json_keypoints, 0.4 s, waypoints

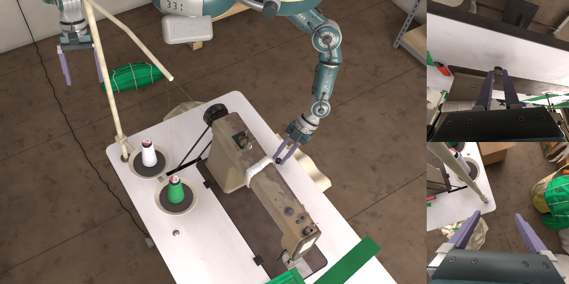R 326 -237 327, 35 15 -93, 38 -92 0, 80. L 257 371 42, 45 -35 -82, 46 88 -13, 19. Camera 1067 298 1268, -55 -11 -83, -24 97 4
{"right": {"points": [284.7, -254.7, 437.8, 306.9, -191.0, 326.6, 345.4, -283.3, 326.4]}, "left": {"points": [202.9, 413.2, 140.1, 266.0, 388.3, 39.2, 248.1, 353.6, 44.2]}}

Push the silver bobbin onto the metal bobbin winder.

{"right": {"points": [284.7, -254.7, 437.8, 307.0, -191.2, 326.6, 345.4, -283.5, 326.5]}, "left": {"points": [212.6, 381.4, 213.2, 281.2, 376.0, 113.5, 260.6, 351.3, 106.1]}}
